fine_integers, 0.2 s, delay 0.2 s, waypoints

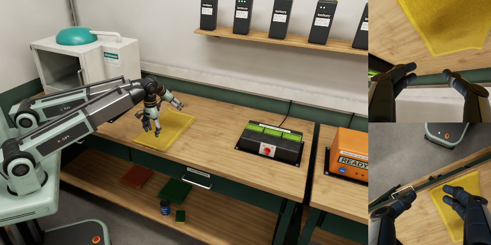R 599 -28 1061, 1 0 -100, -39 92 0, 50, tips 0 -34 146, 12 33 147, -12 33 147. L 796 189 1061, 63 20 -75, -30 95 0, 50, tips 0 34 146, 12 -33 146, -12 -33 147. Camera 383 -1127 1821, 28 80 -54, 95 -32 0
59867,-2754,106085,-6194,30726,7,5019,0,-3422,14558,1151,3294,14670,-1152,3320,14663,79570,18920,106111,-3738,23969,1390,4982,0,3380,14555,1152,-3295,14636,-1152,-3331,14658

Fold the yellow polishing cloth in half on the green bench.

done
